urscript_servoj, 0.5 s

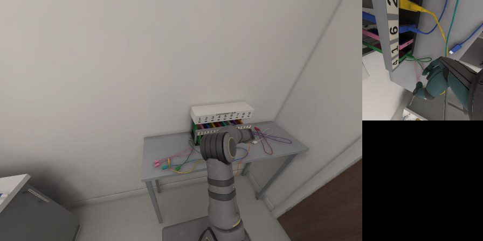R joints -3 39 -54 100 78 94 46, 490 -107 986, 50 86 -1, 0 -1 -100, 12, tips 14 22 90, 14 57 92, 5 36 62. Torso joints 515. Base. Camera 25 140 1503, 79 -17 -59, -21 -98 0
servoj([-0.0537, 0.6869, -0.9399, 1.7437, 1.3574, 1.6455, 0.8072])
rq_move(219)
set_thumb([0.014, 0.022, 0.090])
set_index([0.014, 0.057, 0.092])
set_middle([0.005, 0.036, 0.062])
set_torso([0.515])
set_base([0.000, 0.000, 0.0000])

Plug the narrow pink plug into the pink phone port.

servoj([-0.2474, 0.6132, -0.9659, 1.8201, 1.3202, 1.4731, 0.4255])
rq_move(222)
set_thumb([0.014, 0.023, 0.090])
set_index([0.014, 0.055, 0.092])
set_middle([0.005, 0.036, 0.063])
